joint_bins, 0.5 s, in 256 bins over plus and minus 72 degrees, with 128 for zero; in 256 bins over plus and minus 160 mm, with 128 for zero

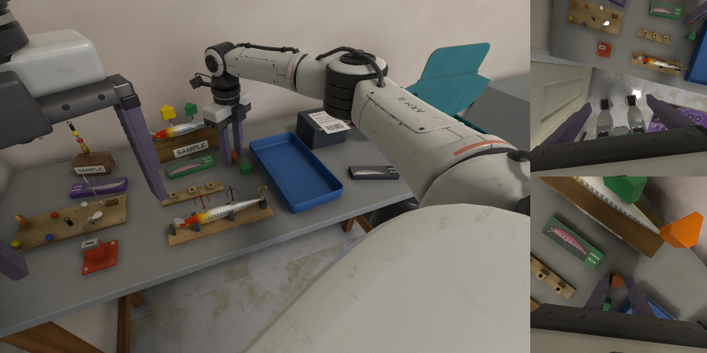R joints 88 37 -93 47 92 -86 -3, 608 -384 856, 0 0 -100, 21 -98 0, 40. L joints 119 6 -87 87 -61 97 -96, 371 -38 1085, 0 0 -100, 0 -100 0, 128. Torso joints 323. Base. Camera 130 -57 1297, 53 -51 -68, -69 -72 0

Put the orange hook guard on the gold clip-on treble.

129 128 128 128 128 127 128 0 128 128 128 128 128 128 128 255 128 128 128 128
